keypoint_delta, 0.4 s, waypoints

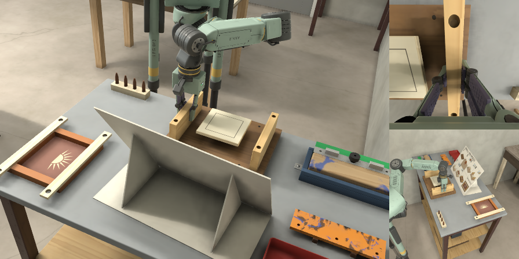R 22 722 986, 1 100 0, -91 1 40, 21. Base. Camera 792, 4 62 78, 100 -6 0

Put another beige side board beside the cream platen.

R500500501516500491484500505 B499500500
